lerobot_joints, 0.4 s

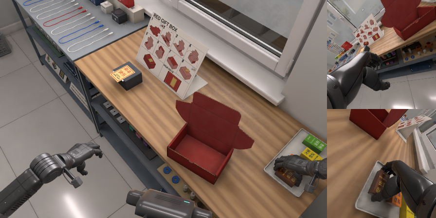R joints 57 99 -72 90 130 -47 -67, 376 -546 32, 3 -4 -100, 79 62 0, 84, tips 15 -6 124, 21 93 125, 4 93 126, -13 93 122, -28 96 106. L joints 71 80 -55 130 83 -55 14, 417 234 171, 14 -11 -98, -78 60 -18, 65, tips 15 -7 124, 21 -86 126, 4 -86 125, -13 -87 122, -28 -90 109. Torso joints 231. Base. Camera -97 -5 1115, 62 -4 -78, -7 -100 -1
{"right_j1.pos": 57.4, "right_j2.pos": 98.6, "right_j3.pos": -72.2, "right_j4.pos": 89.9, "right_j5.pos": 130.4, "right_j6.pos": -46.6, "right_j7.pos": -67.0, "right_grip.pos": 88, "right_thumb_x.pos": 15.1, "right_thumb_y.pos": -6.1, "right_thumb_z.pos": 124.3, "right_index_x.pos": 21.3, "right_index_y.pos": 93.0, "right_index_z.pos": 125.2, "right_middle_x.pos": 4.1, "right_middle_y.pos": 93.2, "right_middle_z.pos": 125.5, "right_ring_x.pos": -12.8, "right_ring_y.pos": 92.7, "right_ring_z.pos": 121.9, "right_little_x.pos": -28.1, "right_little_y.pos": 95.6, "right_little_z.pos": 106.3, "left_j1.pos": 71.4, "left_j2.pos": 80.2, "left_j3.pos": -55.4, "left_j4.pos": 130.4, "left_j5.pos": 83.3, "left_j6.pos": -54.6, "left_j7.pos": 14.1, "left_grip.pos": 67, "left_thumb_x.pos": 15.1, "left_thumb_y.pos": -6.7, "left_thumb_z.pos": 124.4, "left_index_x.pos": 21.1, "left_index_y.pos": -86.4, "left_index_z.pos": 125.8, "left_middle_x.pos": 4.1, "left_middle_y.pos": -86.5, "left_middle_z.pos": 125.4, "left_ring_x.pos": -12.6, "left_ring_y.pos": -87.0, "left_ring_z.pos": 121.7, "left_little_x.pos": -27.9, "left_little_y.pos": -89.5, "left_little_z.pos": 109.0, "t1.pos": 230.7, "forward.pos": 0.0, "left.pos": 0.0, "turn_left.pos": 0.0}

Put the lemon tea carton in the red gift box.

{"right_j1.pos": 57.5, "right_j2.pos": 98.7, "right_j3.pos": -71.9, "right_j4.pos": 89.9, "right_j5.pos": 130.2, "right_j6.pos": -46.9, "right_j7.pos": -66.7, "right_grip.pos": 68, "right_thumb_x.pos": 15.1, "right_thumb_y.pos": 18.0, "right_thumb_z.pos": 126.3, "right_index_x.pos": 20.5, "right_index_y.pos": 84.5, "right_index_z.pos": 126.7, "right_middle_x.pos": 4.1, "right_middle_y.pos": 91.0, "right_middle_z.pos": 125.4, "right_ring_x.pos": -12.4, "right_ring_y.pos": 91.9, "right_ring_z.pos": 121.8, "right_little_x.pos": -28.1, "right_little_y.pos": 95.4, "right_little_z.pos": 106.2, "left_j1.pos": 71.4, "left_j2.pos": 80.2, "left_j3.pos": -55.4, "left_j4.pos": 130.4, "left_j5.pos": 83.3, "left_j6.pos": -54.5, "left_j7.pos": 14.1, "left_grip.pos": 68, "left_thumb_x.pos": 15.0, "left_thumb_y.pos": -7.0, "left_thumb_z.pos": 124.3, "left_index_x.pos": 21.1, "left_index_y.pos": -86.1, "left_index_z.pos": 125.8, "left_middle_x.pos": 4.1, "left_middle_y.pos": -86.3, "left_middle_z.pos": 125.4, "left_ring_x.pos": -12.5, "left_ring_y.pos": -86.7, "left_ring_z.pos": 121.7, "left_little_x.pos": -27.8, "left_little_y.pos": -89.7, "left_little_z.pos": 109.0, "t1.pos": 230.7, "forward.pos": 0.0, "left.pos": 0.1, "turn_left.pos": 0.0}
